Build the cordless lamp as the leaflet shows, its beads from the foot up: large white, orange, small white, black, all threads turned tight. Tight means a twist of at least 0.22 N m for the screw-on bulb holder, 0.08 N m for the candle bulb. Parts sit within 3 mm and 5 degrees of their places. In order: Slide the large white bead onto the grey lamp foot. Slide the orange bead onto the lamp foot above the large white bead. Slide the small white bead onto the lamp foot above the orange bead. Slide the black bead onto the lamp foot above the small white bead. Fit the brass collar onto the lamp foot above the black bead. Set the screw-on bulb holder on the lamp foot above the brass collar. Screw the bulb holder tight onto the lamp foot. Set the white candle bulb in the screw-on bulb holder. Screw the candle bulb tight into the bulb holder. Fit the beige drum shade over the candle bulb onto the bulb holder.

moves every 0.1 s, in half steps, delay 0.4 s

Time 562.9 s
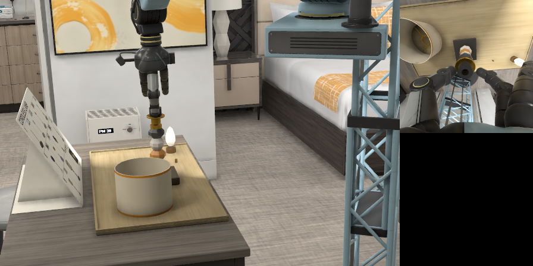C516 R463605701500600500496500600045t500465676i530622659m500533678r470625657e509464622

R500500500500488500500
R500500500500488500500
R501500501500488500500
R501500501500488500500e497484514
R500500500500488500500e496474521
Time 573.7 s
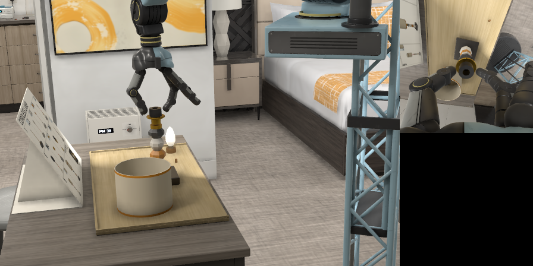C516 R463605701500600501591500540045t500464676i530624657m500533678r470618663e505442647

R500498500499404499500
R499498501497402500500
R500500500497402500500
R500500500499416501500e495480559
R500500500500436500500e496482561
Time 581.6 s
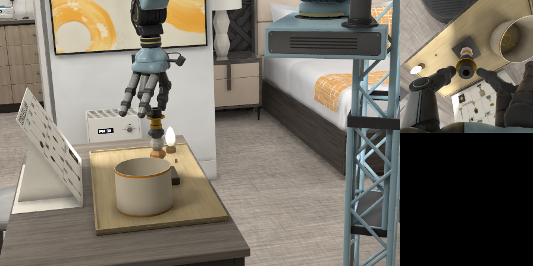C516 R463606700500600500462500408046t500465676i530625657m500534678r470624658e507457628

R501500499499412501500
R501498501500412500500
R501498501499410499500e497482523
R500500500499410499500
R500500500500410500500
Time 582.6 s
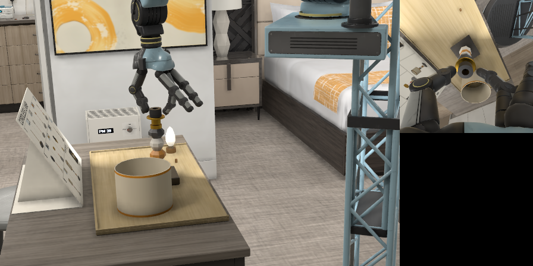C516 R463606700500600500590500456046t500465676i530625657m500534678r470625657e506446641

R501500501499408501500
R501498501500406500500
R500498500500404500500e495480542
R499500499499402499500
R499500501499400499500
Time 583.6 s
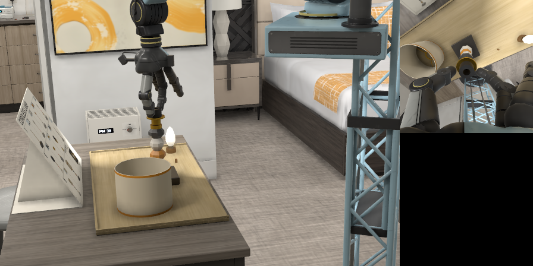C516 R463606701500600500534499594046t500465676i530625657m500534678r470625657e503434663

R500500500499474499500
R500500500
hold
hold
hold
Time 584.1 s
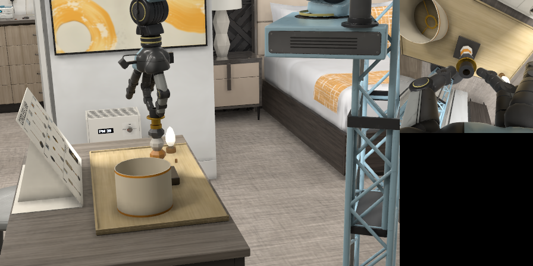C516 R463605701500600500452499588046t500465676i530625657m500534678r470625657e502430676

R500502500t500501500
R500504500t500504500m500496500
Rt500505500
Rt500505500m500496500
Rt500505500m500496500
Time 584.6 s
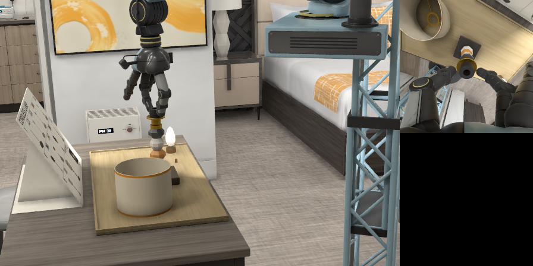C516 R463605701500600500449500586046t500465676i530625657m500534678r470625657e502430677

Rt500505500m500496500
Rt500505500m500496500
Rt500505500m500496500
Rt500502499m500496499
R500500500500504500500t500509497i500495505m500485495r500496503
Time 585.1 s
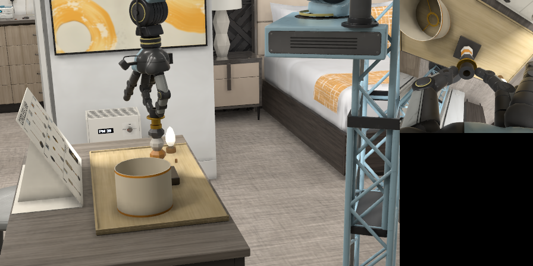C516 R463606701500600500449500586036t500470676i530625657m500529678r470625657e502430677

R501500501500522500500t500516494i500493506m500475490r500493506e503504483
R501500501501544501500t500518493i500493506m500472489r500493506
R501500501501572501500t500519493i500492506m500472489r500492506
R501498501500594500500i500492506r500492506
R501498501500604500500i500492506r500492506
R503500500503606500500i500492505r500492505
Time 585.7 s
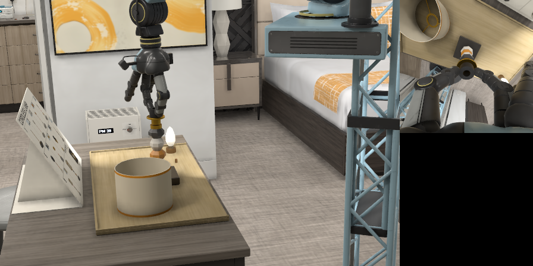C516 R463606701500600500454500589028t500474675i530621660m500525677r470621660e502431676

R503498500503602500500i500492505r500492505
R503498500500600500500i500492505r500493504
R504500501500598500500i500492505r500493504
R506500500501596499500
R504500499503594500500i500497501r500495503
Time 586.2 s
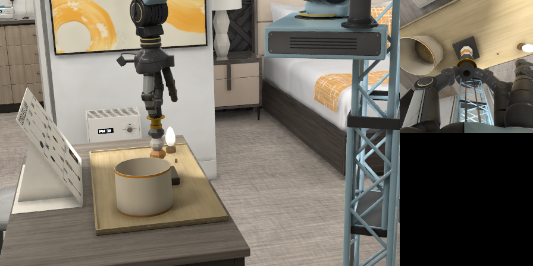C516 R463606701500600500531500595027t500475675i530610669m500525677r470610669e503435663

R504500499501592501500
R504500499500590500500i500499500r500497501e507526453
R504500499500590500500i500497501r500499500
R503500497501590499500i500496502r500499500
R503500497501590499500i500496502r500498501
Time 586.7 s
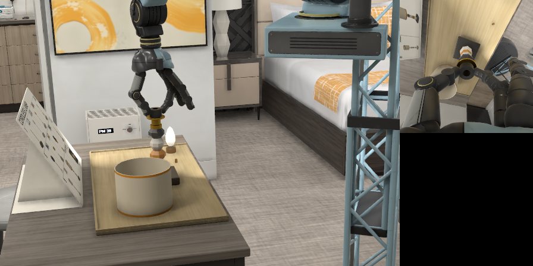C516 R463606701500600500593500537027t500475675i530600675m500525677r470600674e504441650

R503500497500590500500
R503500497500590500500
R501500496500590500500
R501500496500590500500
R500500497500588500500e504526467
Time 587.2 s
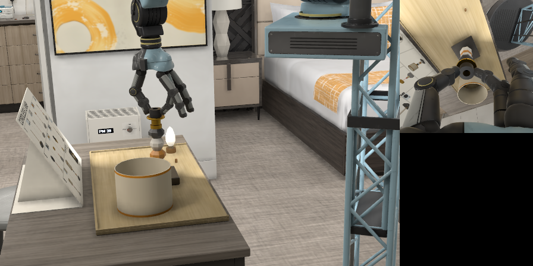C516 R463606701500600500591500458027t500474675i530596676m500525677r470597675e505448640

R500500497501586499500
R500500497501586499500
R500500497500586500500
R499500499501586501500
R499500499501588501500
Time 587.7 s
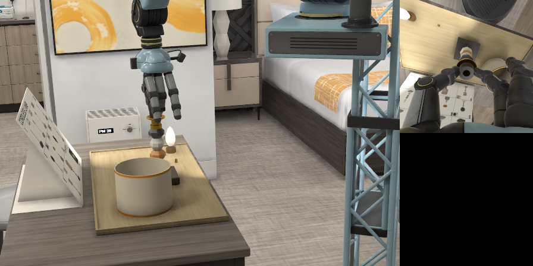C516 R463606701500600500533500405027t500474675i530595677m500524677r470595676e506453633

R499500499500586500500
R497500500500586500500e501522482
R497500500500586500500
R499500499501586501500
R499500501501586501500
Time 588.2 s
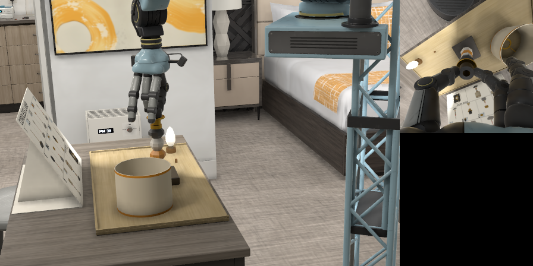C516 R463606701500600500457500410027t500474675i530595677m500524677r470595676e507458627

R499500501500586500500e503520483
R499500501500582500500
R499500501500570500500
R500500503500550500500
R500500503500526500500
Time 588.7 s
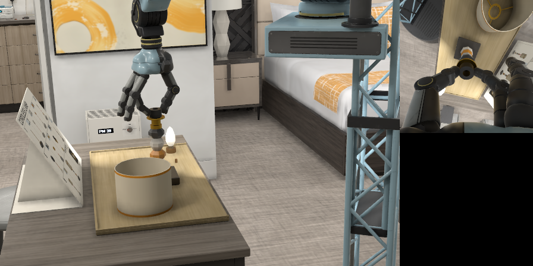C516 R463606700500600500406500466027t500474675i530595677m500524677r470595676e508463623

hold
hold
R500498503t500516494m500477491r500499500
Rt500507498m500490497
R500496503t500499500m500500501r500501500
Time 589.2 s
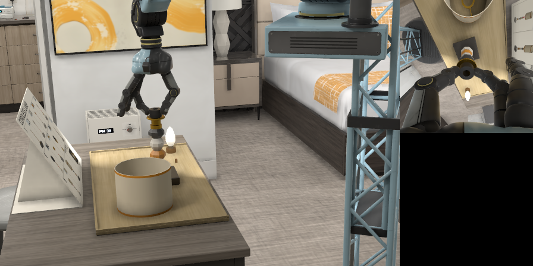C516 R463606700500600500402500518027t500474675i530595677m500524677r470595676e508466621

Rm500501500r500501500
hold
R499498501500496500500t500500499m500500499
R500498500500478500500t500498500m500502500
R500500500500456500500t500494500i500507497m500506500r500507497
R500500500500434500500t500492500i500517491r500516491e500492506
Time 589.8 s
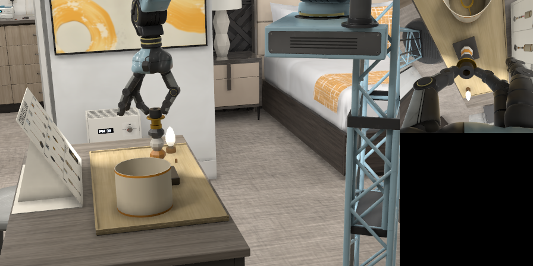C516 R463606700500600500402500518031t500472676i530595677m500526678r470596676e508465621

R500500500500422500500t500494500i500521487r500520487
R501498499499416499500t500497500i500519487r500517488
R501498499499414499500i500512491m500501500r500513490
R500500500500414500500i500509493r500509493e499486513
R500500500500414500500i500505495r500506495
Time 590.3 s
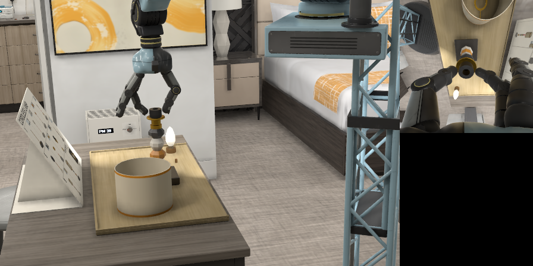C516 R463606701500600500400500490040t500467676i530602674m500531678r470602673e508464622

R501500501500414500500i500504497
R501500501500414500500e497484517
R501500501500414500500r500501499
R500498500500414500500
R500500500499414499500
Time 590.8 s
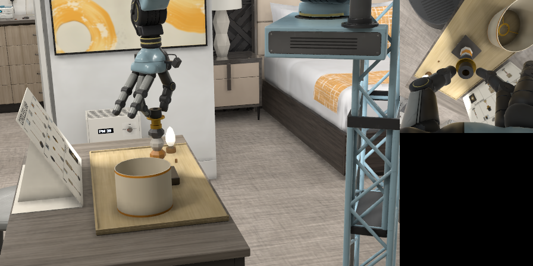C516 R463606700500600500441500419045t500464676i530623659m500533678r470623658e508459626

R501500501499414499500e496484518
R500500500500414500500
R501500499500412500500
R500500500500410500500
R500498503499410499500e496478527
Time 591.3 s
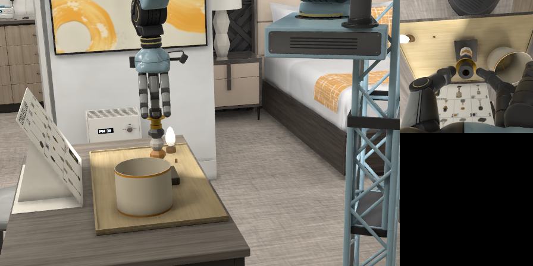C516 R463606700500600500507500400045t500464676i530625657m500533678r470624657e507454632

R501498501499412499500
R501500499499412499500
R500500500499410501500e497476531
R501500501499410501500
R500498500500412500500
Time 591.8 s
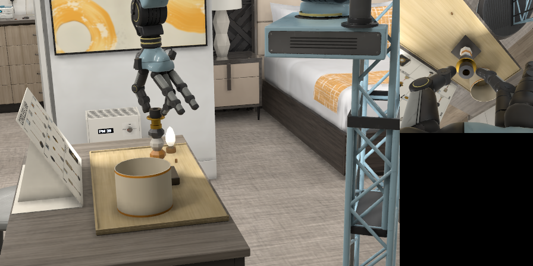C516 R463606701500600500582500442045t500464676i530625657m500533678r470625657e506449638

R500498500500412500500
R500500500499408499500
R500500503499408499500
R499500501499406499500
R499498499499404501500e496476547
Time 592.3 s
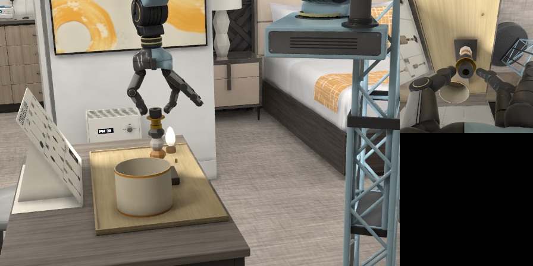C516 R463606701500600500599500511045t500464676i530625657m500533678r470625657e505443646

R500498500499402501500
R501498501500400500500
R499500501499398499500
R497500500499396499500
R500500500499402499500
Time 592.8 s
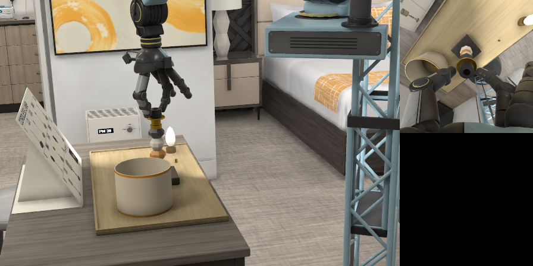C516 R463606701500600500551500586045t500464676i530625657m500533678r470625657e503437658

R503498500499422501500
R500498500499446501500
R499500501500474500500
hold
hold
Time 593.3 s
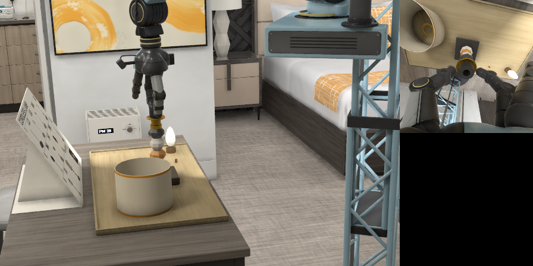C516 R463606701500600500464500593045t500464676i530625657m500533678r470625657e502432671

hold
Rt500503500m500498500
R501502501t500505500m500496500
Rm500496500
R500502500t500505500m500496500
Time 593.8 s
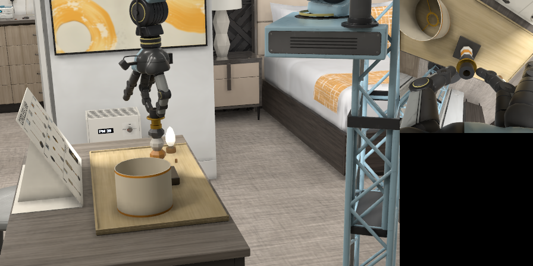C516 R463606701500600500448499586045t500464676i530625657m500533678r470625657e502430676

Rt500505500m500496500
R500500500t500505500m500496500
Rt500505500m500496500
Rt500501500m500499500
Rt500508497i500497503m500488496r500497503
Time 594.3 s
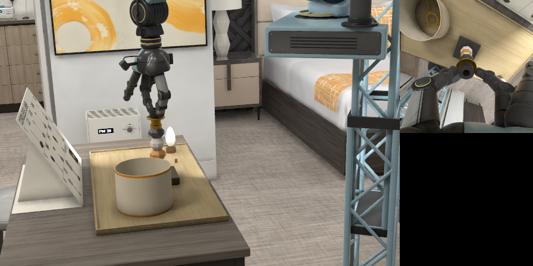C516 R463606701500600500449500586035t500470676i530625657m500528678r470625657e502431676

R500500500500504500500t500516494i500493506m500475490r500493506
R501500501500528500500t500523491i500493506m500467485r500493506
R501500501500556500500i500492506r500492506
R501500501500582500500i500492506m500468486r500492506
R501500501500600500500i500492506r500492506
R503500500500604500500i500492505r500492505
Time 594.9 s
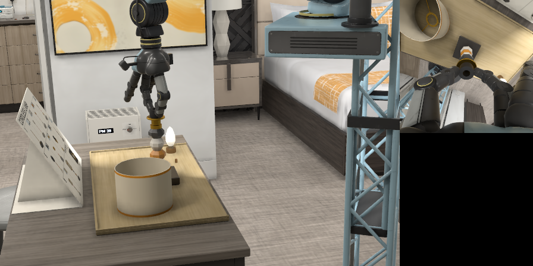C516 R463606701500600500450500586028t500473675i530622659m500525677r470622659e502431676

R503500500503602500500i500492505r500492505e508524435
R503500500503598500500i500493504r500492505
R503500500501598501500i500492504r500492505
R503500500500596500500
R503500500500594500500i500494503e505528446
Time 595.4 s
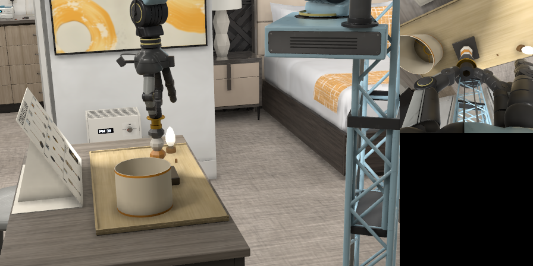C516 R463606701500600500519500598027t500474675i530610668m500524677r470610668e502434666

R504500499501592499500i500494503
R503500497503590500500
R503500497500590500500
R503500497500590500500
R501502499500590500500
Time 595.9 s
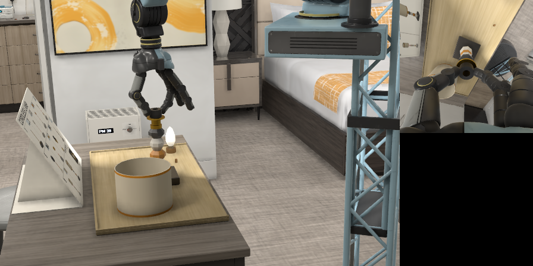C516 R463606701500600500591500540027t500474675i530599674m500524677r470600675e503440652

R503500497501588499500
R501500499501588499500
R500502497500588500500
R500502497501588501500e506526466
R500502497501588501500
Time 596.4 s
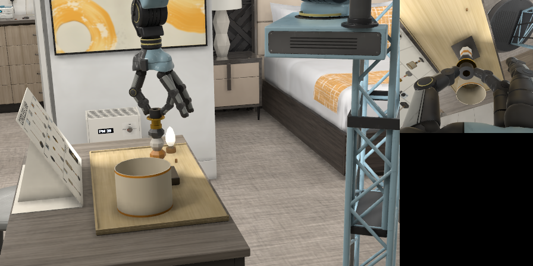C516 R463607701500600500592500461027t500474675i530595676m500524677r470600675e505447642

R500502497501588499500
R499502499500588500500
R499502499500588500500
R499502499500588500500e503526475
R499502499500588500500
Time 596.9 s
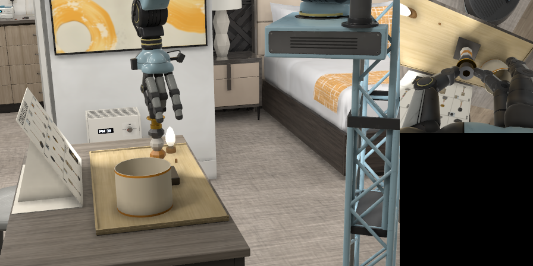C516 R463607701500600500544500410027t500474675i530595676m500524677r470600675e506453634

R499502499501588501500
R497502500503588500500
R499502501501586499500
R499502501500586500500
R499502501500588500500e501520484
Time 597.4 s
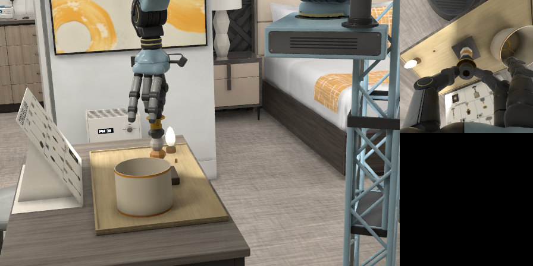C516 R463607700500600500459500409027t500474675i530595676m500524677r470600675e507458628

R499502501501588501500
R499502501503578500500
R500502503500564500500
R499502504500548500500
R499502504500536500500
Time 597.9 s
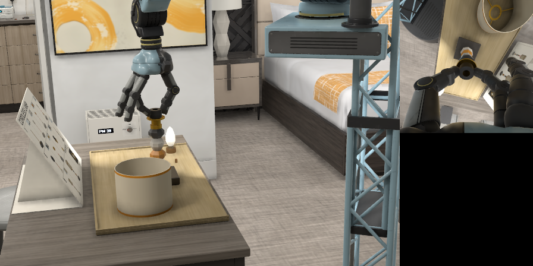C516 R463607700500600499410500457027t500474675i530595676m500524677r470600675e507462624

R500502503501524499500
R500502503500518500500
R500502503500512500500
R500502503500508500500
hold
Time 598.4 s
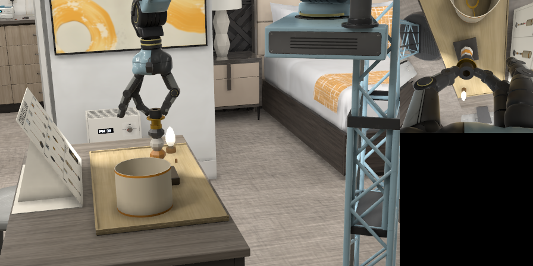C516 R463607700500600500401500510027t500474675i530595676m500524677r470600675e508465622

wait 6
Rt500517494m500475491
Rt500506499m500491498
Rt500499500m500500501
Rm500501500
Rt500499499
Rm500500499
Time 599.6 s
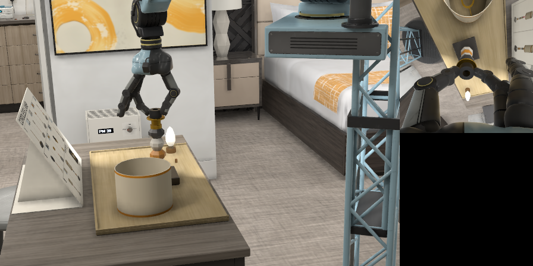C516 R463607700500600500402500517027t500474675i530595676m500524677r470600675e508465622

Rt500498500m500502500
Rt500493500i500510495m500507500r500508495
Rt500491500i500517491m500509500r500514491
Rt500493500i500523486m500506500r500519487
Rt500497500r500515489
Ri500510492r500511491
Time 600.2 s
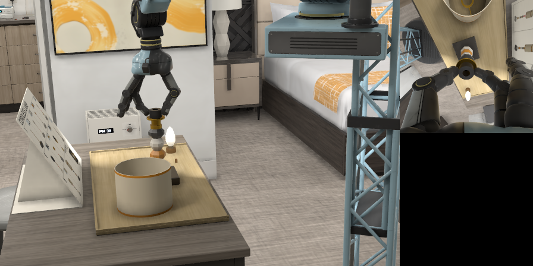C516 R463607701500600500402500518032t500471675i530595676m500527677r470600675e508465622

Ri500506494r500507494
R500498500500498500500i500505496
R499494501500492500500i500503497
R501492504500478500500e503496500
R501490510500464500500i500505496r500501499e499494504
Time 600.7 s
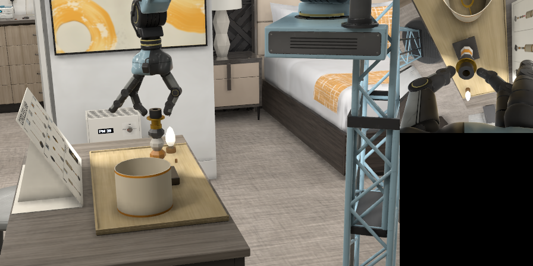C516 R463607701500600500402500518047t500463675i530619662m500534678r470620661e508465622

R503490523500446500500i500509492
R503488542500434500500i500509492
R506492562500430500500i500505496
R506494576500432500500
R507498586500436500500e451496564
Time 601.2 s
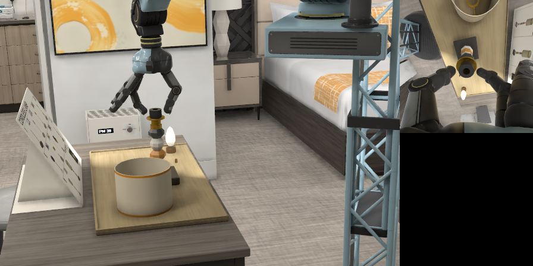C516 R463606701500600500400500507047t500463675i530617663m500534678r470624658e508464622

R509502596500440500500e445502570
R510506603500442500500e441506579
R510506609500444500500e442506587
R510508609500444500500
R510512606500442500500
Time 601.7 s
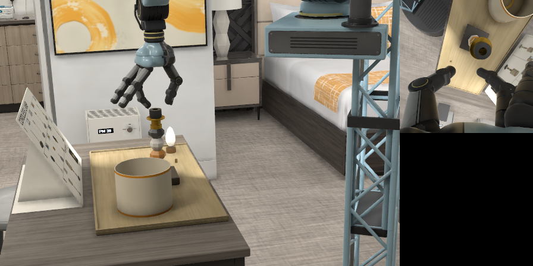C516 R464604717499600500415499447047t500463675i530625657m500534678r470625657e499460635

R510516600500438500500
R509518593500434500500
R509520585500430500500e462520578
R507526572500428500500
R504532558500426500500
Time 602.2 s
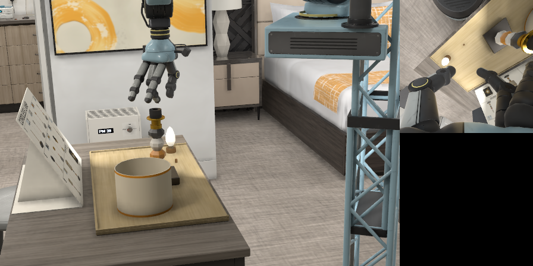C516 R467605742499600500449499414047t500463675i530625656m500534678r470625657e484462658

R504536544501424501500
R504538527501424501500
R503546514500430500500e483526531
R499558504500438500500e480536526
R500560500500454500500e480538520
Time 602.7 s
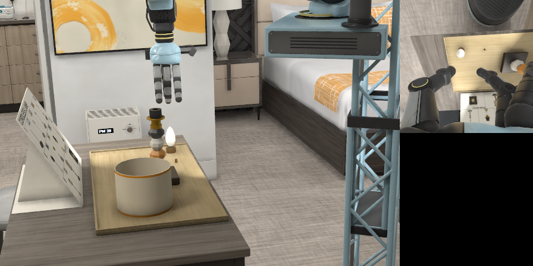C516 R469612765500600499515499401047t500463675i530625656m500534678r470625657e475466679

R501548499500470500500e486530517
R501532499500484503500e490522510
R500518500e494516503
R500506500500500500500e499506501
hold
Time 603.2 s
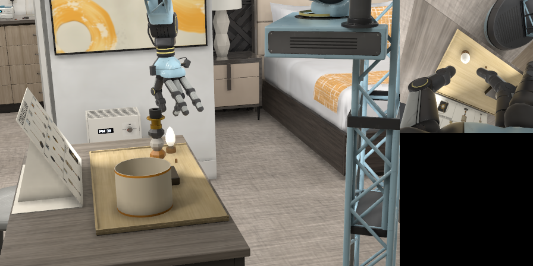C516 R470625769501600499567499425047t500463675i530625656m500534678r470625657e470474688

R500500500
hold
hold
hold
R499504501
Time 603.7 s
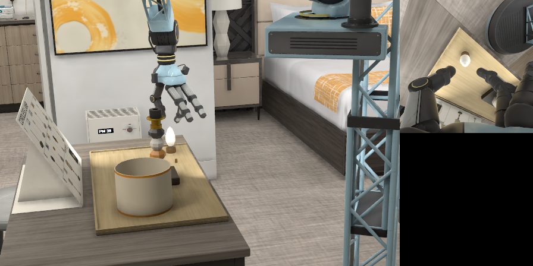C516 R470630769500600499572499430047t500463675i530625656m500534678r470625657e469477689

R499512501
R500528503
R500542503
R499556504
R497560503
R500554503
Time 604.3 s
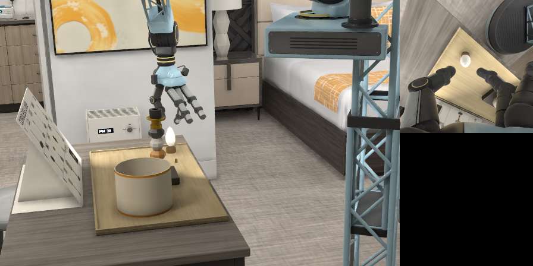C516 R470631769500600499572499430047t500463675i530625656m500534678r470625657e469478690

R501540501
R500524500
R501512499
R501506499
hold
